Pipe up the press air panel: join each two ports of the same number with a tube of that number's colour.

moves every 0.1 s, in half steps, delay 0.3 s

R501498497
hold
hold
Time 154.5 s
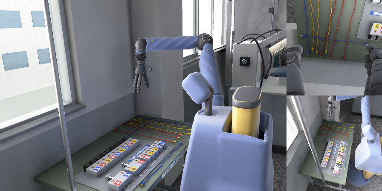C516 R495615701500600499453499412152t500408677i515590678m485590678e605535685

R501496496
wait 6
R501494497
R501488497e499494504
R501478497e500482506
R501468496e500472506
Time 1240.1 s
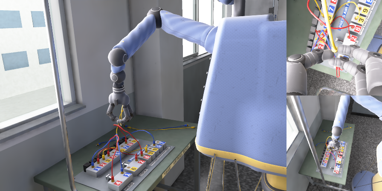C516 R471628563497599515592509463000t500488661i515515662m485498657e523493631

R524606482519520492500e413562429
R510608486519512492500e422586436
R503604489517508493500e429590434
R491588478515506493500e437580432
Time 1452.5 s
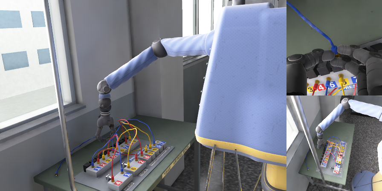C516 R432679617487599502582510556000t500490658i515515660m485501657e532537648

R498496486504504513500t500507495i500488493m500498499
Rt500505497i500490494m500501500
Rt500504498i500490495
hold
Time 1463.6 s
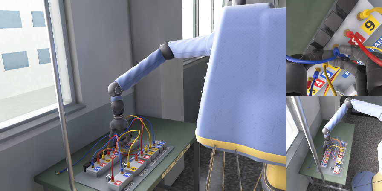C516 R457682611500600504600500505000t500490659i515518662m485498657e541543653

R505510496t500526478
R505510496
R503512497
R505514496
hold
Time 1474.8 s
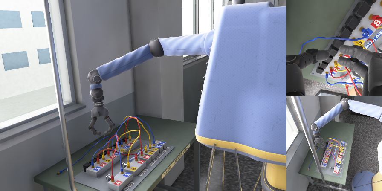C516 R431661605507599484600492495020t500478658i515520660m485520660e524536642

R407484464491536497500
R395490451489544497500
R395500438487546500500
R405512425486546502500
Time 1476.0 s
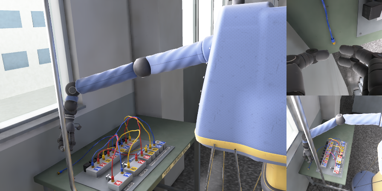C516 R377672564480589458562478425020t500478658i515520660m485520660e501565610

R492544481497508509500
R499520490
R503504495499502503500
hold
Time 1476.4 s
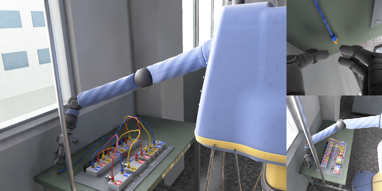C516 R372686557470584455555477420020t500478658i515520660m485520660e503577605

hold
hold
hold
hold
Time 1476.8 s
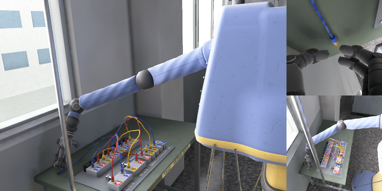C516 R372686557469584455554477419020t500478658i515520660m485520660e504579606

R504498499
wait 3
R502512493
R503526491500498500500
R503530491
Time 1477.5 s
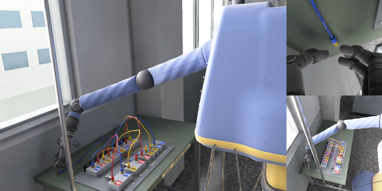C516 R373687557469584455554477419020t500478658i515520660m485520660e504579606

R502526493503498501500
R503520497
R501512497500500500500
Rt500500501
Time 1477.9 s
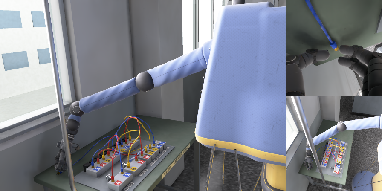C516 R373692556470584454555476420020t500478658i515520660m485520660e503582602

R503504497
hold
hold
R504500499t500499502
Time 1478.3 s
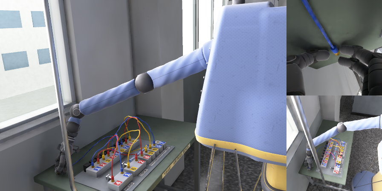C516 R373694556469584455556477420019t500479658i515521660m485520660e503582601

R504498499i500500501
R504500499
R503502497t500498501
hold
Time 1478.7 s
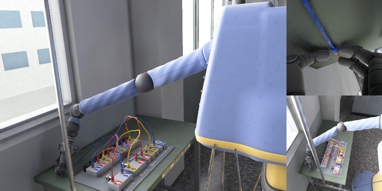C516 R373694556469584455556477420019t500479658i515520660m485520660e503582602

hold
Rt500504501i500495500m500495501
hold
Rt500504500i500495500m500495500
Rt500504500i500495500m500494500
Ri500495500m500494499
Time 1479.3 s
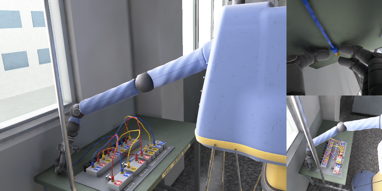C516 R373694556470584455556477420016t500480659i515519660m485518660e503582602

R502504499t500504500i500495500m500495500
Rt500504500m500495500
Rt500504499i500495500m500496500
Rt500503497i500497499m500497498
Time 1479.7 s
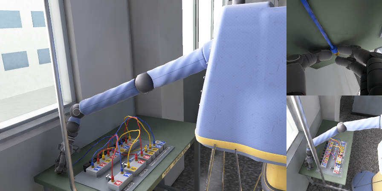C516 R373694556470584455555477420006t500485659i515516660m485511660e503582601

Rt500510492i500490495m500492494
Rt500518487i500483491m500487491
Rt500519486i500480489m500486491
R503502497t500518488i500479490m500489494
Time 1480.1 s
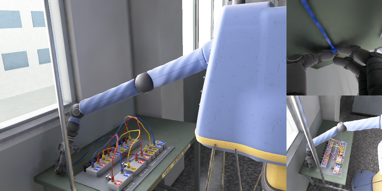C516 R373694556470584455555477420001t500488658i515516660m485507659e502582601

Ri500478490
Rt500518488m500490494
Ri500478489
hold
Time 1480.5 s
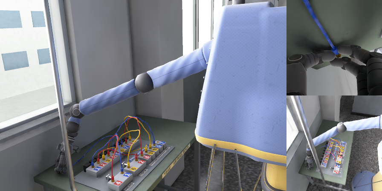C516 R373694556470584455555477420000t500491657i515516659m485500656e502582601

hold
hold
R503486497502500499500t500517489i500479490
R506468498506498498500t500514491i500482492m500493496e490474507
R508438504510492493500t500512492i500484492m500495496e476446505
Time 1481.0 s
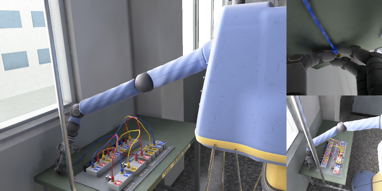C516 R373694556470584455555477420000t500491657i515516659m485500656e502582601

R514412512519486486500t500509494i500487493m500497498e462422493
R523396526526474483500t500508495i500487494m500498498e452400479
R533394540530464482500i500486493m500497498e446388469
R544406560533452486500e455392470
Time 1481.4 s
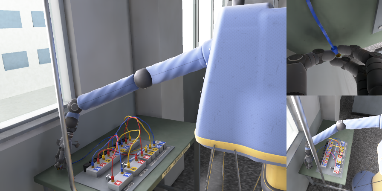C516 R375683558477589461559480421000t500490658i515516660m485500657e500571605

R553420576534440489500m500497498
R558438587531436492500
R561452588532436496500
R562470584532436501500
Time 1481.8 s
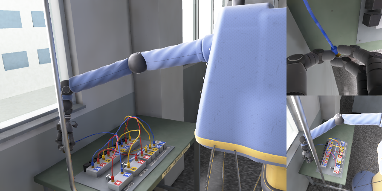C516 R384663572495598479582492443000t500490658i515515660m485501657e494548605

R560492580530436503500t500508495i500487493
R559522576530436508500m500498498
R557548570527436513500
R560566559522438516500t500507496
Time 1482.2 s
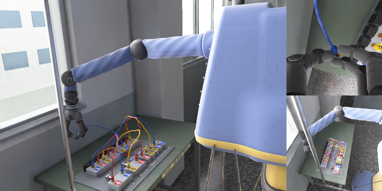C516 R397658592498600501599502488000t500490658i515515660m485501657e499533616

R566572544519442519500e566508572
R575558512510454520500
R576536481501468516500
R560522471498480513500
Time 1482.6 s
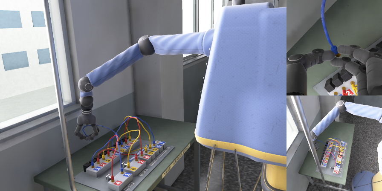C516 R410672606482597515592511536000t500490658i515515660m485501657e512531631

R542514474499488509500
R522504483497494503500t500506496i500488493m500498499
R506500494t500502499i500490495m500501501
Rt500501499i500491495m500502501
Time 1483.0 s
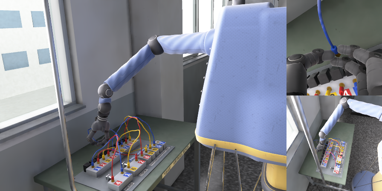C516 R423678602470595511583520552000t500490658i515515660m485501657e524533642

hold
hold
Rt500503499
hold
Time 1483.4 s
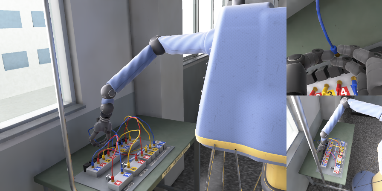C516 R424678602470595510582521553000t500488659i515515660m485503658e526533643

R499496496
hold
hold
hold
R518510490
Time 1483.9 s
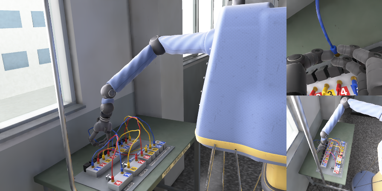C516 R423678602470595510582521553000t500488659i515514660m485503658e525533643

R531524484
R525520486503500501500
R514508490
R508502493
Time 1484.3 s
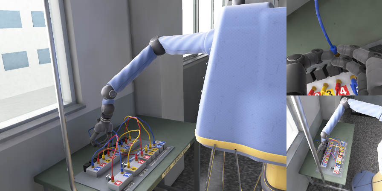C516 R427681600470595510582521553000t500488659i515514660m485503658e526535643

R506498494
R507496496t500505497i500495498
R507498496
R506498494
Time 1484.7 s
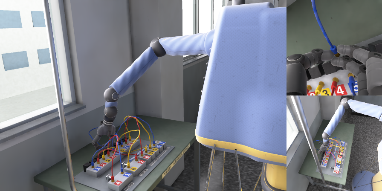C516 R429683599470595510582521553000t500488659i515514660m485503658e527536644

R506496494t500505497i500494498
R506494494t500506496i500493497m500499499
R508494493t500508495i500492496m500498499
R508494493t500509495i500491496m500497499
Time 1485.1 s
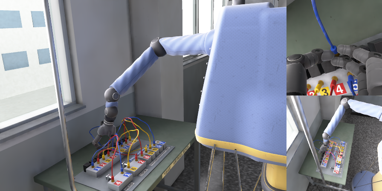C516 R430682599470595510582521553000t500488659i515515661m485503658e527536644

R505494496t500510494i500490495m500496498
Rt500511493i500488494m500496498
R503496497
hold
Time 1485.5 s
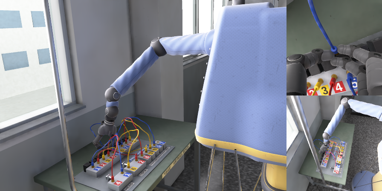C516 R430682598469595510582521553000t500489659i515515661m485502657e528535644

hold
hold
hold
hold
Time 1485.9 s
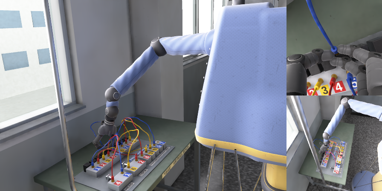C516 R430682598470595510582521553000t500489659i515515661m485501657e528535644

R505494494
R508492493
R509490495e500494500
R510492493
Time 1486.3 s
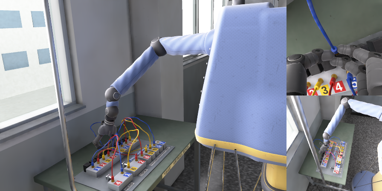C516 R431682598470595510582521553000t500489659i515515661m485501657e528535644

R510494493
R510498493
R508498493
R508498493
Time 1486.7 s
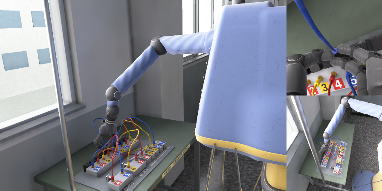C516 R432681597469595510582521553000t500488659i515516662m485501657e528534645

hold
hold
hold
hold
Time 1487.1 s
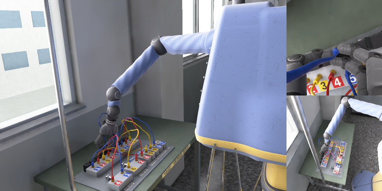C516 R433681597469595510582521553000t500489659i515516662m485501657e528534645

Rt500508495i500489495m500499500
Rt500506497i500491496m500501501
hold
hold
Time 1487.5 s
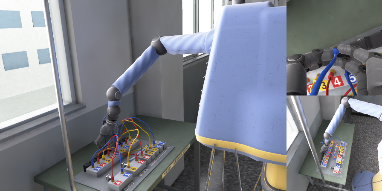C516 R433681597470595510582521553000t500489659i515516662m485501657e528534645

hold
hold
hold
hold
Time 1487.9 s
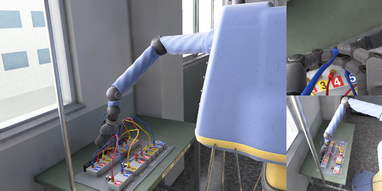C516 R433681597470595510582521553000t500488659i515516662m485502658e528534645

Rt500507495m500499499
R503496497499500498500t500510493i500488494m500497498
R501496497498500492500t500511493i500487494m500496498
R501494496496500487500t500512492i500486493m500495497
R499494496495498485500t500511493i500487493m500497498
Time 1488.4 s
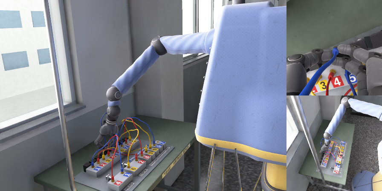C516 R433681597470595510582520553000t500488659i515516662m485502658e528534645

R497494497495498485500
R499494496497500484500
R497494499497500484500
R497496499
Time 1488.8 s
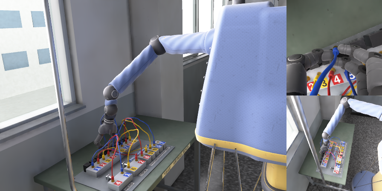C516 R433681597479598507583514553000t500489659i515517662m485501657e525533642

R497496499
R496494501
R496490501
R497486499
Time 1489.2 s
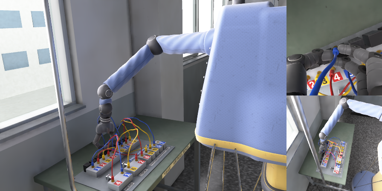C516 R433680597487599505584508553000t500489659i515517662m485501657e522532639

R497482499
R501480497
R505480496
R503486497
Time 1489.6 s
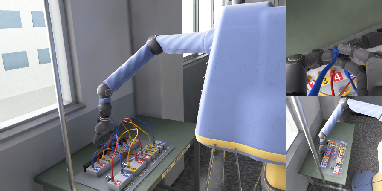C516 R432678597487599505584508553000t500489659i515517662m485501657e521531639

hold
hold
hold
hold
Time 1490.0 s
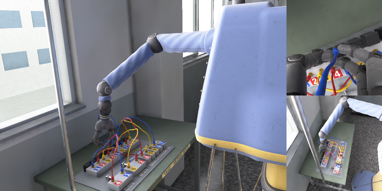C516 R432676597487599505584508553000t500489659i515517662m485501657e522530640

hold
hold
R501496497
hold
